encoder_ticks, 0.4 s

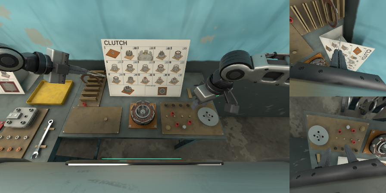R joints 86 64 -104 130 77 -78 48, 321 -230 134, 0 0 -100, -33 94 0, 42. L joints 76 83 -90 119 89 -36 -86, 449 266 202, 51 -47 -72, 68 -30 67, 1. Torso joints 478. Base. Head 0 57. Camera 109 0 528, 54 0 -84, 0 -100 0
3025,2781,866,3529,2924,1164,2596,42,2918,2991,1027,3398,3064,1638,1068,1,478,0,0,2048,2047,2700

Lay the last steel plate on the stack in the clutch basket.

3025,2781,866,3529,2924,1163,2596,42,2811,2997,981,3481,3102,1862,874,0,478,0,0,2048,2048,2698
